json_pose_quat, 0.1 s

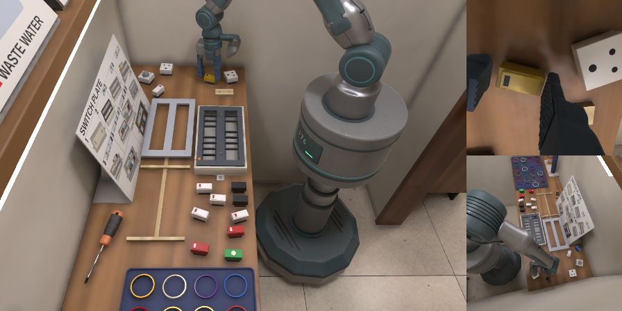R 330 -415 887, -6 6 -100, -74 66 9, 52. Base. Camera 766 616 1731, -30 -57 -76, -91 42 4
{"arm": {"position": [0.330, -0.415, 0.887], "rotation": [0.016, 0.407, -0.912, -0.043], "gripper": 0.052}, "base": [0.000, 0.000, 0.000]}

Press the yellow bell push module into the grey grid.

{"arm": {"position": [0.331, -0.415, 0.886], "rotation": [0.017, 0.407, -0.912, -0.043], "gripper": 0.012}}
